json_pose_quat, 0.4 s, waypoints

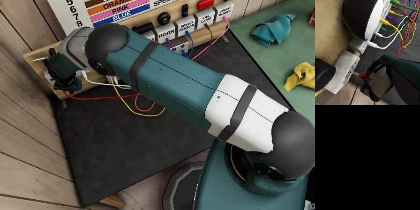R 756 -96 179, 71 30 -64, -48 -46 -74, 1, tips 18 34 107, 20 56 108, 7 45 62. Base. Camera 188 181 990, 21 -39 -90, -92 -39 -4
{"arm": {"position": [0.756, -0.096, 0.179], "rotation": [0.321, -0.810, 0.406, -0.275], "gripper": 0.001, "thumb": [0.018, 0.034, 0.107], "index": [0.020, 0.056, 0.108], "middle": [0.007, 0.045, 0.062]}, "base": [0.000, 0.000, 0.000]}

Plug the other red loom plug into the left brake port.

{"arm": {"position": [0.762, -0.103, 0.178], "rotation": [0.320, -0.800, 0.423, -0.282], "gripper": 0.000, "thumb": [0.019, 0.043, 0.103], "index": [0.021, 0.047, 0.103]}}
